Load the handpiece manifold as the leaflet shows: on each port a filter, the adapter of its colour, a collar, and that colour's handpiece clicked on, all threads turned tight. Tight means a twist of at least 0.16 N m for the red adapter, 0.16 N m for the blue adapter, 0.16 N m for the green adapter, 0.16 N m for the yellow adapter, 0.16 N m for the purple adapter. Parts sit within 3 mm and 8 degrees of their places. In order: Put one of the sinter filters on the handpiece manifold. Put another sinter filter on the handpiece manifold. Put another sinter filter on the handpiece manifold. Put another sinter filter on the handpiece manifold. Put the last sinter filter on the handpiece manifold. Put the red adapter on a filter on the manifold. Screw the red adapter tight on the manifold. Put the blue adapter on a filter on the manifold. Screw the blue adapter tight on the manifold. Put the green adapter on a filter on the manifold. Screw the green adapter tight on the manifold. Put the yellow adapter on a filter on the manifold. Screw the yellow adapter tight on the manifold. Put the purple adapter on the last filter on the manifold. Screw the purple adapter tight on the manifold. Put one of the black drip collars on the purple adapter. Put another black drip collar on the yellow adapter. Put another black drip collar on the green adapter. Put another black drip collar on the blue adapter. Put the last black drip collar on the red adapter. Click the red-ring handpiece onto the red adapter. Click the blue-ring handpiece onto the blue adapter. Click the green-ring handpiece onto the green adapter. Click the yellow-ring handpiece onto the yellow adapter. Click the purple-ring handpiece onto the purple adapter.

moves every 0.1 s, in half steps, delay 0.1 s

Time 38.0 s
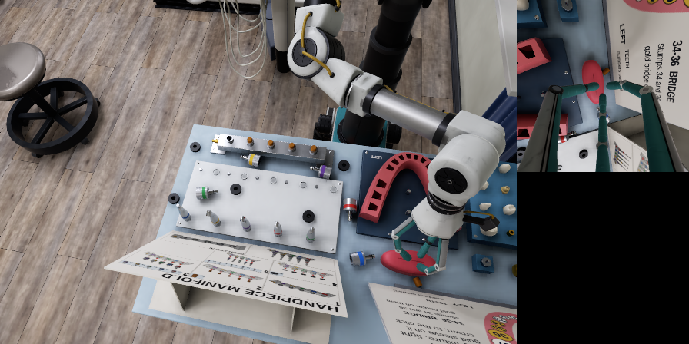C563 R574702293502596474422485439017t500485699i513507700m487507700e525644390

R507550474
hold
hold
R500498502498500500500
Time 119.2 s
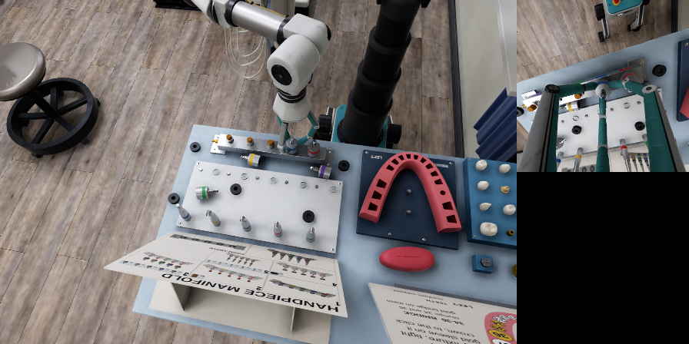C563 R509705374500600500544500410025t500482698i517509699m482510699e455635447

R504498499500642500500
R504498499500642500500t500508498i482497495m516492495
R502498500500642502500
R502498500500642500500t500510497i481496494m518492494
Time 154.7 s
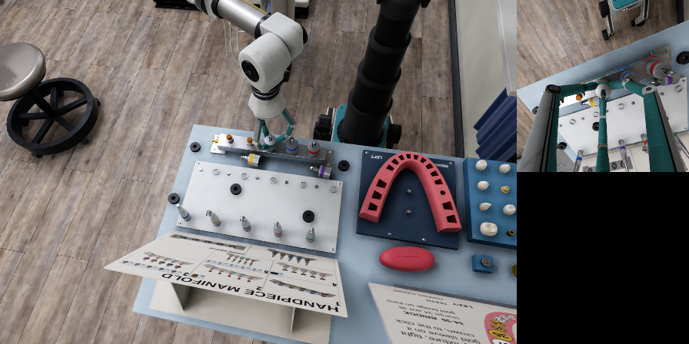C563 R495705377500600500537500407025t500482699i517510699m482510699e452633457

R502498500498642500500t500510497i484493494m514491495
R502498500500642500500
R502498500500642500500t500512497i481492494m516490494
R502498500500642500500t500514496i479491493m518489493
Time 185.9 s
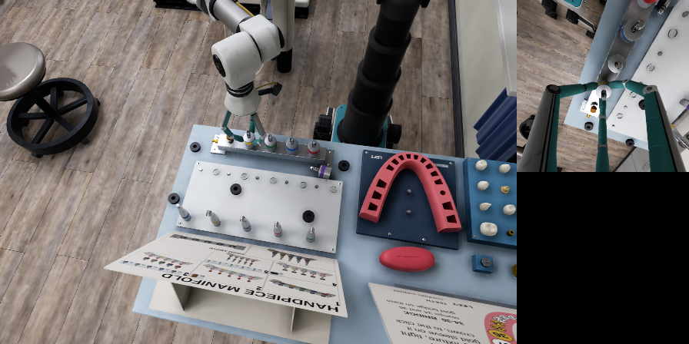C563 R481705380500600500460500408025t500483698i517510699m482510699e457644467

R502496498500642500500i477493492m522489492e500500500
R502496498500642500500e496494501
R502496500500642500500e500500502
R500496500500642500500e496494503
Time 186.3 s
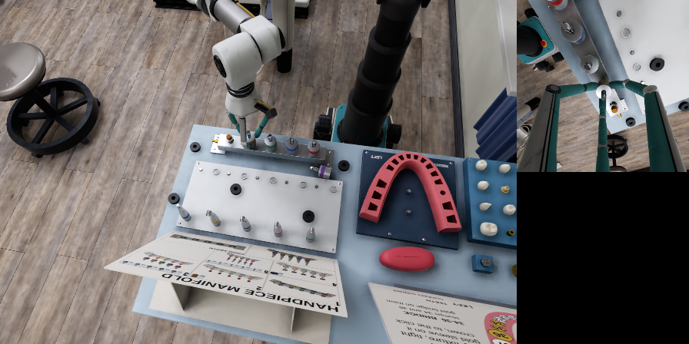C563 R481705379500600500404500472025t500483698i517510699m482510699e458645467

R500498500500642500500
R500496500500634500500t500511497i483495495m516491495e517524503
R500496502500600500500t500504499i494498498m506497498
R500496502500558502500t500499500i501500500m500501500
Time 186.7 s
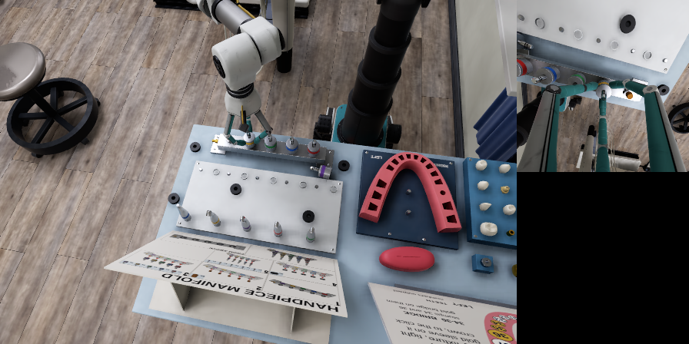C563 R481705379501600500410500544026t500483699i517510699m482510699e459647467

R502494502500512502500t500499500i501501500m499501500
R502490502500476502500t500499500i501502500m499501500
R502486502500430500500t500499500i501502500m498501500
R503484504500396500500
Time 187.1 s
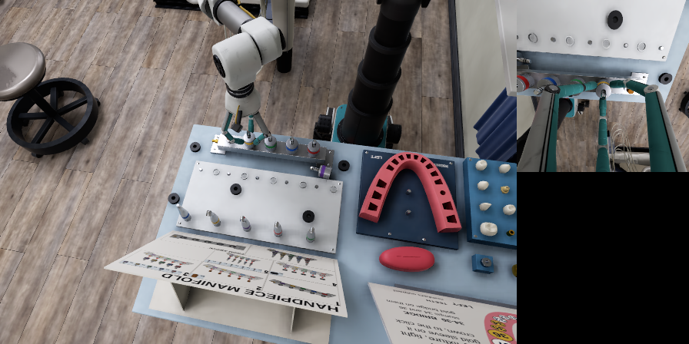C563 R481704379500600500420500561030t500480699i519511699m480511700e460648467

R505488503500374500500t500499500
R503494504500366500500
R503498504500364500500
R503498504500364500500t500498500
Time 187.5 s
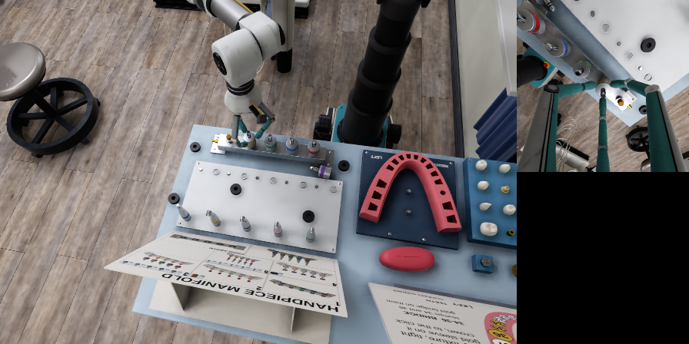C563 R481703379499600500400499496033t500479699i520512699m479512700e455641466

R503496504500364498500
R502496502500364500500t500498500
R500498502500364500500
R502498502500364500500t500499500i501500500
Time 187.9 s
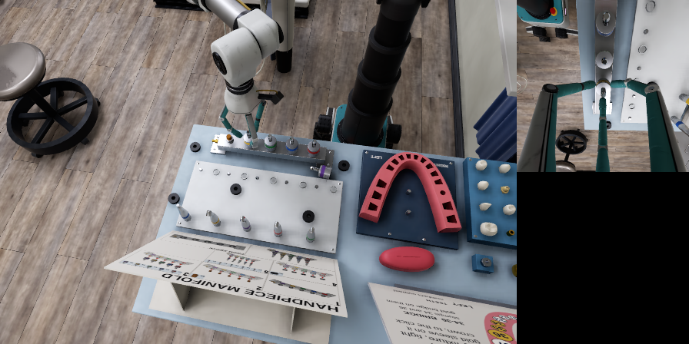C563 R481703380500600500445500417034t500477699i520512699m479512700e451634466

R500498502500364500500
R500496502500364500500
R500498502500364500500
R502496500500364500500
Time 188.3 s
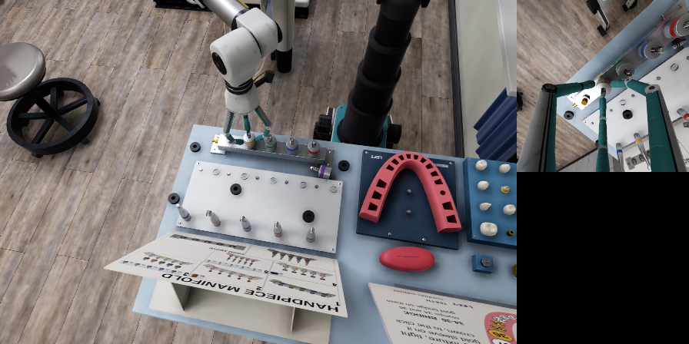C563 R480703380500600500524500403035t500476699i521512699m479512700e449629466

R502498500500366500500
R502496500500366500500
R502498502500364502500
R502496500500364502500
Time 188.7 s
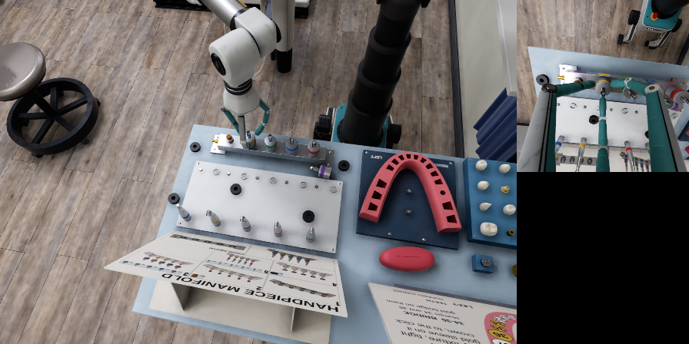C563 R480703379500600500588500452035t500476699i521512699m479512700e448626465

R502498502500364500500
R502496500500364500500
R502498500500364500500
R504498499498364500500
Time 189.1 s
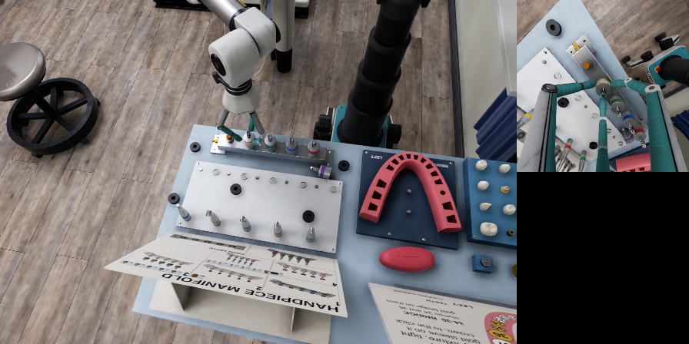C563 R480703379500600500594500533035t500476699i521512699m479512700e447623464

R504498499500364500500
R504496501500364500500
R504496501500364502500
R504498501498370500500t500502500i498499500m503499500
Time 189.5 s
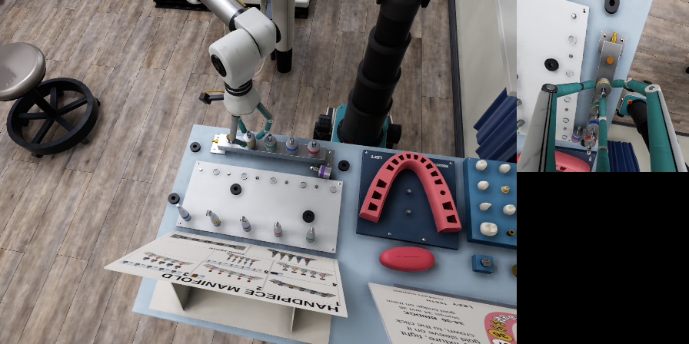C563 R480703379500600500539500592035t500476699i521512699m479512700e446621463

R504504501498392500500t500504500i496498500m505498500
R502510502500420500500m505497500
R502508502500454500500t500504500i496498500m505497500
Rt500504500i501501500m500500499
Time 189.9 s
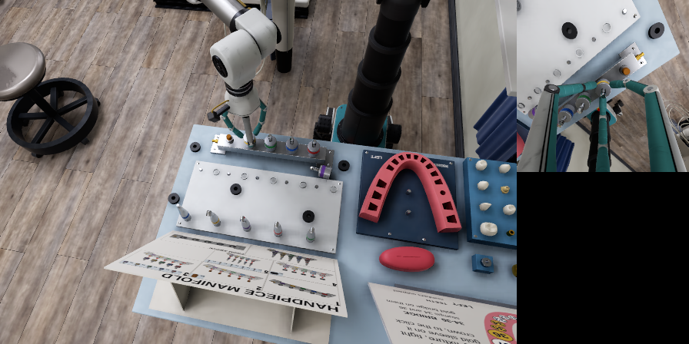C563 R481704379500600500478500597029t500480699i519511699m482510700e446620463

Rt500499500i500499500m502499499
Rt500505498i492494497m510495496
R502500502t500511496i483489494m519490494
Rt500514495i482489493m520489493
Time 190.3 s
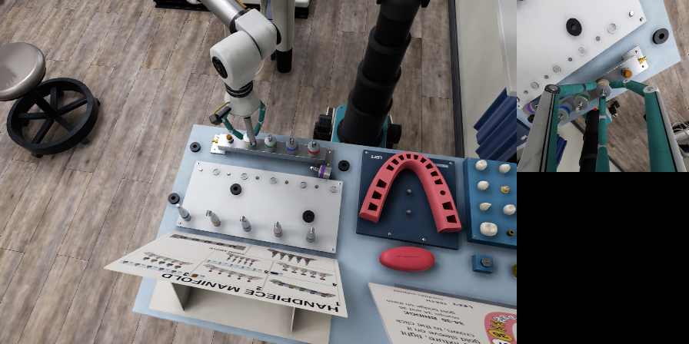C563 R481704379500600500473500596026t500481699i518510699m482509699e446620463

Rt500513496
Ri483490494
R502498500t500509498i486492496m516492495
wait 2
R502500500500544500500t500512496i483489493m520490493
R502500500500590500500t500513496i481488493m522488492
R500500500500624500500t500514496i479488492m522487492
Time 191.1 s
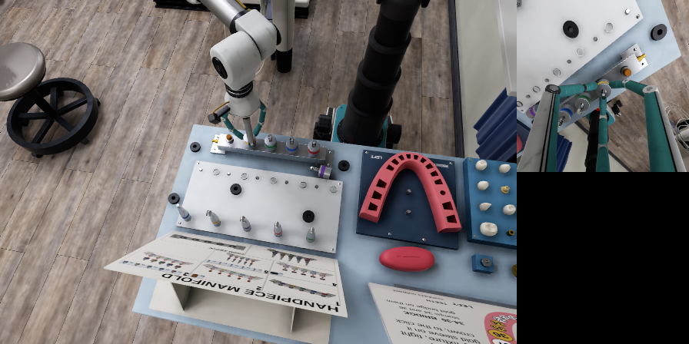C563 R481704379500600500486500599025t500482698i518510699m483511699e446620463

R500498500500634500500i478490492m521485492
R500498500500636500500m520485492
R500498502500636502500
R500500502500636502500
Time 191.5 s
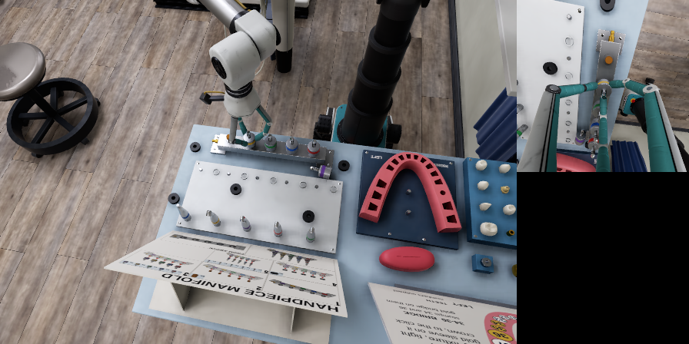C563 R481704379501600500553500585025t500483698i518510699m484511699e447622464

R500500502500636500500
R502500502500634500500
R502498502500634500500
R502498502500634500500i477491492m520485492
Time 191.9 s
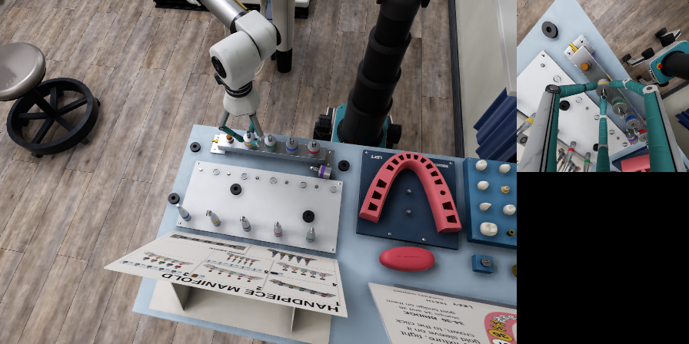C563 R480705379500600500600500508025t500482699i518510699m484510699e447625464

R502500502500636500500
R503500504500636500500
R504500501500634500500
R504500501500634500500
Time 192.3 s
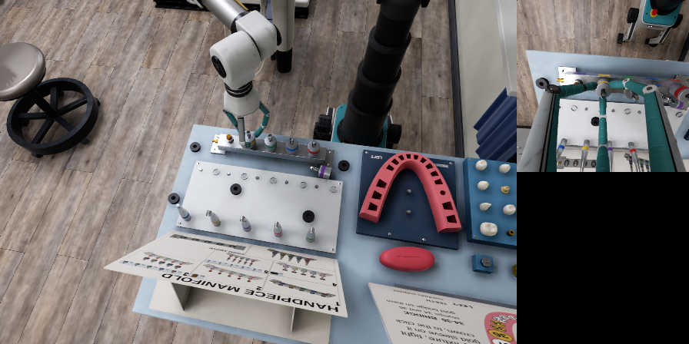C563 R480705379500600500573500432025t500482699i518510699m484509699e449628465

R504498501500634500500
R504500501500636500500
R504500501500636500500e507516507
R504500501500636500500t500513496i480493493m518488493
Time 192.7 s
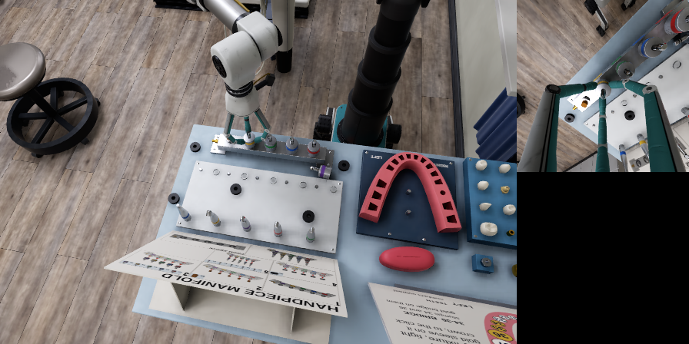C563 R481705380500600500500500400025t500482699i517510699m483509699e450631466

R504498499500634500500t500515495i478492492m521487492
R504500499500634500500
R504500499500634500500
R504500499500634500500i479491492
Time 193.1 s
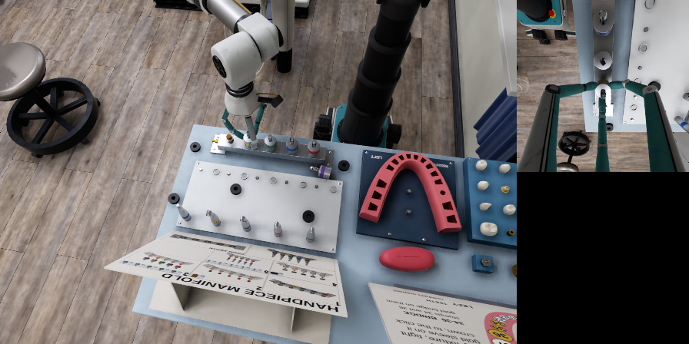C563 R481705379500600500426500432025t500482699i517510699m482508699e452636466

R504500499500636500500
R504500499498636500500
R504498499500634500500i480490492
R504498499500634500500
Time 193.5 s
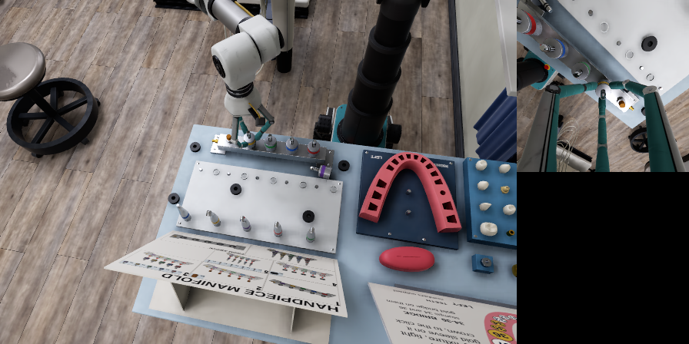C563 R481705379500600500400500498025t500482699i516511699m482509699e457643467

R502500498500628500500t500510497i485492495m517490494
R502500500500598502500t500503499i495497498m506496498
R502498500500556502500t500499500i500501500m499500500
R504494499500510502500t500498500i501501500m499500500
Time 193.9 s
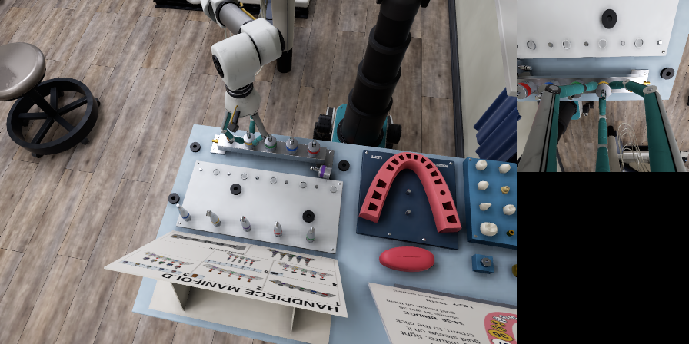C563 R481705379500600500429500571027t500482699i517511699m482510699e463651467

R504490501500474500500t500498500i501501500m498500500
R502486502498430500500t500498500i501501500m498500500
R503486504498392500500t500498500i501501500
R503488504500370500500
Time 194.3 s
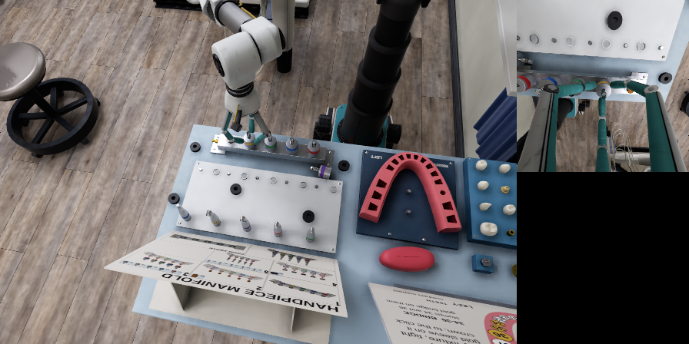C563 R481704379500600500416500554032t500479699i519513699m479510700e462650466

R503494504500362500500
R502496502500360500500t500499501i501499500m500501500
R503498504500360500500t500498501
R503498504500360500500m500501500
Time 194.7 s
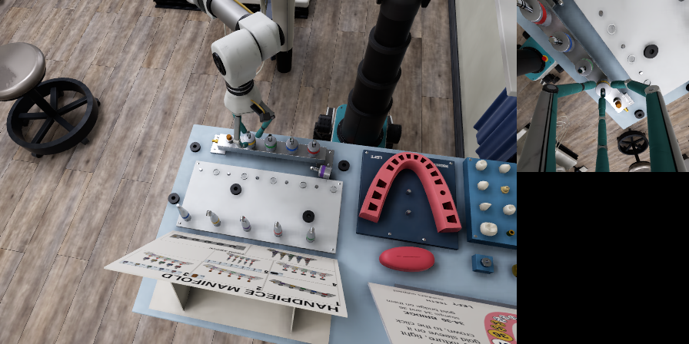C563 R481703379500600500404500473034t500478699i520512699m478511700e456641466

R503498504500360500500i501500500m500501500
R500496502500360500500t500499500
R500496502500360500500
R500496502500360500500
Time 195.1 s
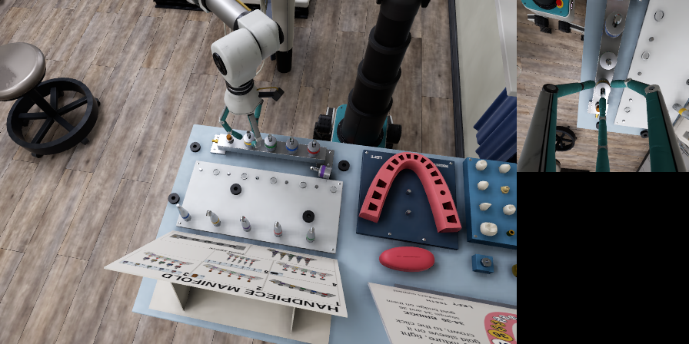C563 R481703379500600500448500415035t500476700i521512699m479512700e452634466

R500498502500360500500
R500498500500360500500
R502498502500360500500
R502498500500360500500
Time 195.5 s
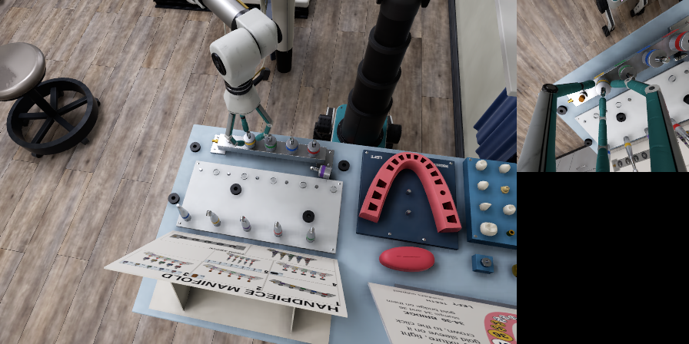C563 R480703379500600500540500408036t500476700i521512699m479512700e449629466

R502496500500360500500
R502498500500360500500
R502496500500360500500
R502498502500360502500
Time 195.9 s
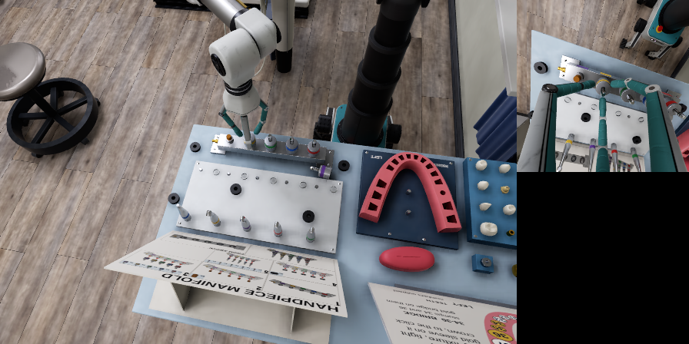C563 R480703379500600500596500471036t500476700i521512699m479512700e448626465

R502498500500364502500t500503500i498499500m503499500
R504504499500388500500t500505500i496498500m505498500
R502508500500418500500t500505500m505497500
R502510502500454500500t500505500i501500500m505497500
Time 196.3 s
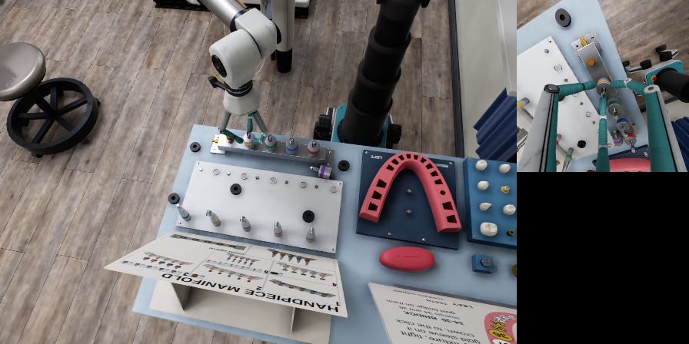C563 R480703379500600500589500545030t500480699i520512699m482511700e447623464

Rt500505500m501500500
Rt500503499i495497499m506497498
Rt500508497i487492496m514492495
Rt500514495i479488493m522487491
R502498502500508500500t500516494i479488492m523487490
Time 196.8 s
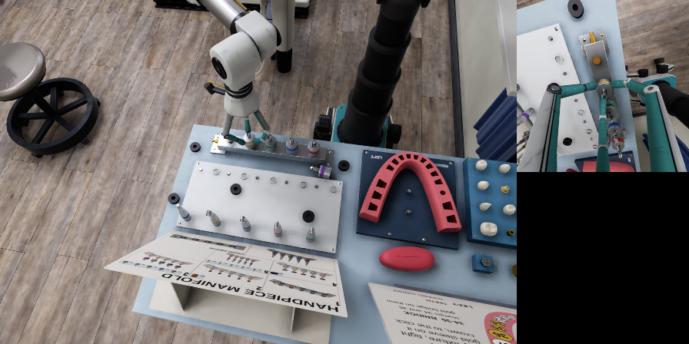C563 R480704379500600500582500557027t500482699i519511699m482510700e447623464

R502498502500550500500m523487491
R503498504500596500500t500515495
R503498504498630500500t500509497i485493495m515490494
R503498504498640500500
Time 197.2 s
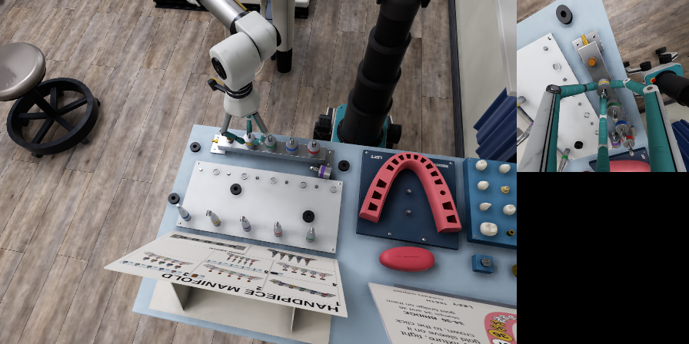C563 R480705379500600500594500535025t500483698i519510699m484510699e447624464

R503498504500644500500t500511497i484493495m516489494
R505498503500644500500
R505498503500644500500i484494495
R504498501500644500500
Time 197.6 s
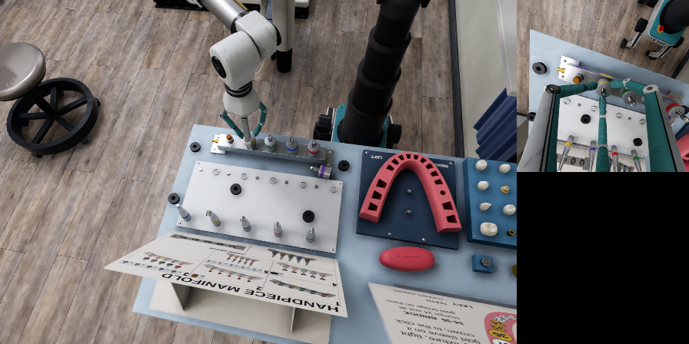C563 R480705379500600500592500461026t500482699i518510699m483509699e448627465

R504498501500644500500t500511497i485494496m515491495
R504498501500644500500i485493495m517491494
R506498501500644500500t500513496i483492494m519490493
R506498499498644500500t500514496i481492494m520489493
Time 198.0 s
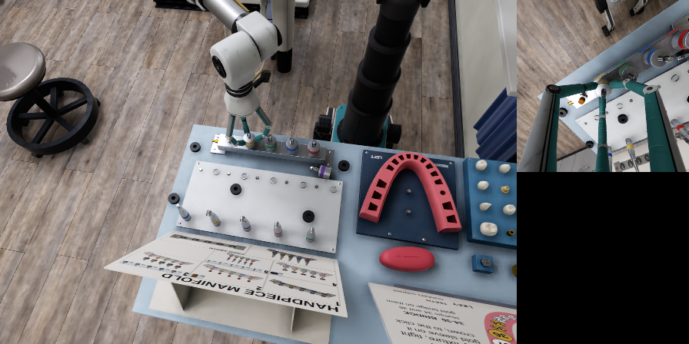C563 R480705380500600500518500402026t500482699i518510699m483509699e450631466

R506498499498646500500t500516495i480491493m522488492
R506498499500646500500
R504498497500644500500m523488491
R504498497500644500500i481490493m522488492
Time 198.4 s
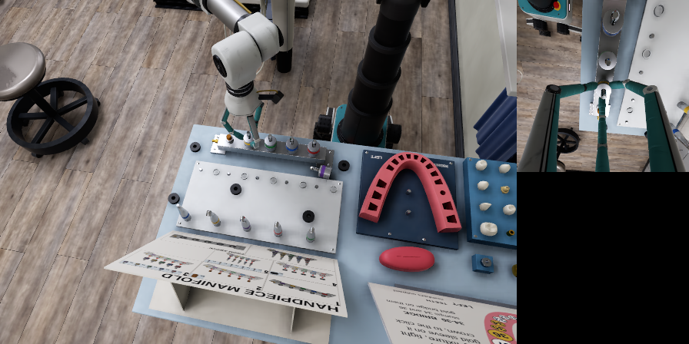C563 R481705380500600500435500424025t500483699i517511699m482509699e453637467

R504498497498644500500
R504498497498644500500e525542505
R502498498500644500500
R502498498500638500500t500511496i486492495m517491494
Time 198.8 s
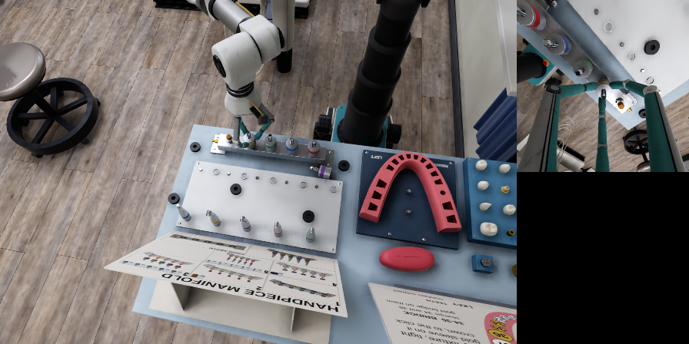C563 R481705379500600500400500502025t500483699i517511699m482509699e458644467

R502498498500604500500t500504499i495497499m506497499
R502496500500560502500t500499500i501500500m499500500
R502494500500512502500t500498500i501500500m499500500
R502490502500474502500t500498500i501501500m499500500
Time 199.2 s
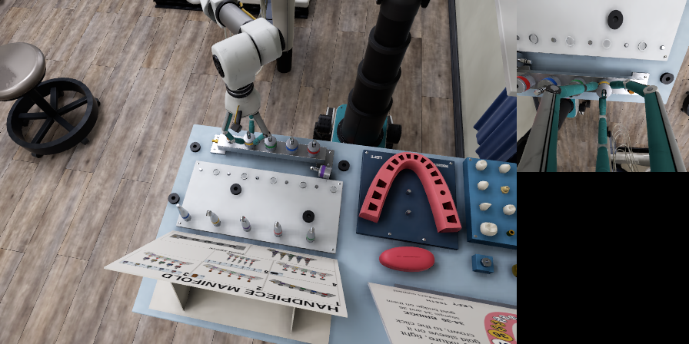C563 R481705379501600500423501564027t500482699i518511699m481510700e463652467

R502488502498430500500t500498500i501501500m498500500e468456504
R502486502498394500500t500498500i502501499e448424504
R501488504500374500500t500498500e445418502
R501494504500366500500t500498500i500500499m499501499
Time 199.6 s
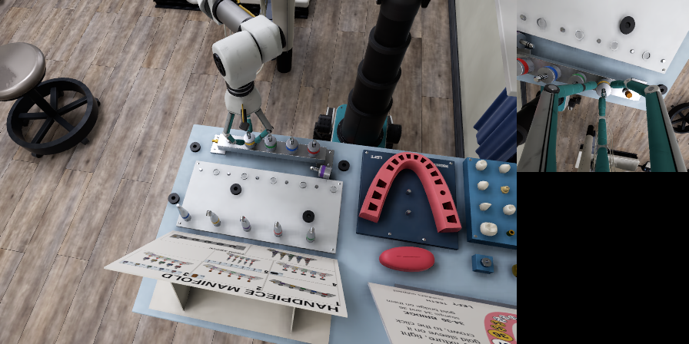C563 R481703379500600500406500535032t500479699i520512699m479510700e458646466

R503496504500364500500i499500500m500501499
R503498504500364500500t500498501i500500501
R503496504500364500500m501501500
R503498504500364500500
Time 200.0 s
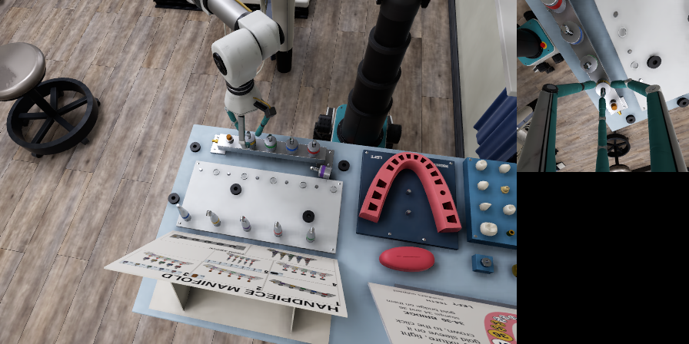C563 R481703379500600500411499455034t500477699i520513699m478511699e452636466

R500496502500364500500
R500498502500364500500
R500496500500362500500
R500498502500362500500
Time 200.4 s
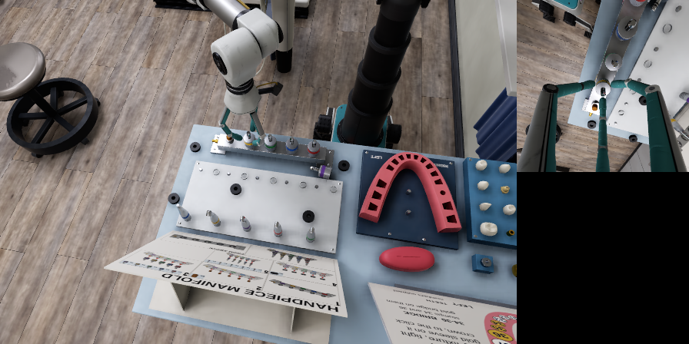C563 R481703380500600500464500407035t500476700i521513699m479512699e450631466

R500496502500364500500
R502498502500364500500
R502498500500364502500
R502500500500368502500t500503500i498498500m502499500
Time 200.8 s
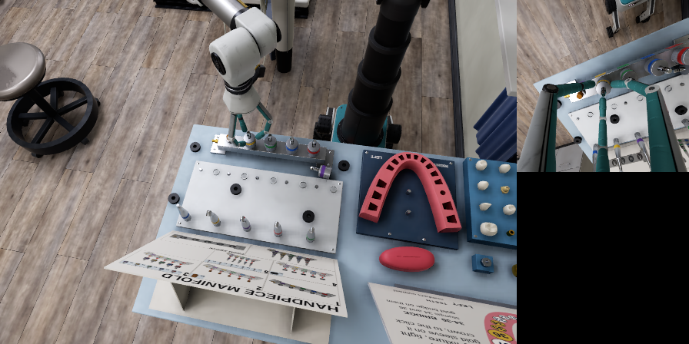C563 R480703380500600500545500411035t500476700i521513699m479512699e448627465

R502506500500390500500t500506500i497497500m504498500
R502512502500418500500i496497500m504498500
R502510502500454500500t500501500i501500500m504498500
R502506502t500504499i496497499m504498499
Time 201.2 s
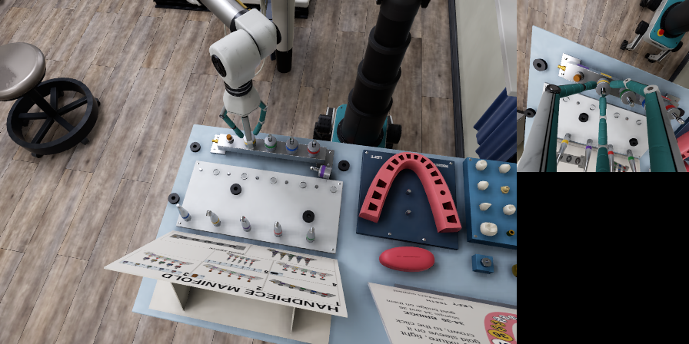C563 R480704379500600500596500470029t500480700i519511700m481511699e447625465

Rt500510497i488493496m512493496
Rt500513496i484491495m514492495
Rm514492495
R502498502500508500500t500514495i482490493m517490493
R502498502500546500500t500519493i475486490m524486490
